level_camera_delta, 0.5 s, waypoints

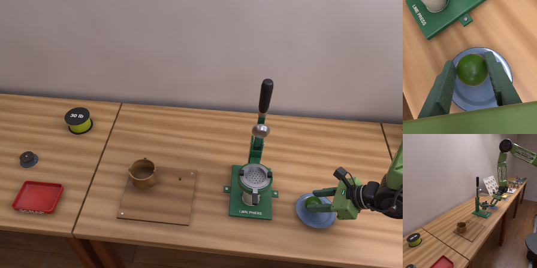R 323 902 527, -62 71 34, 48 0 88, 44. Base. Camera 953, 0 75 66, 100 1 0

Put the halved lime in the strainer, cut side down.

R490483500500500500499 B500501500
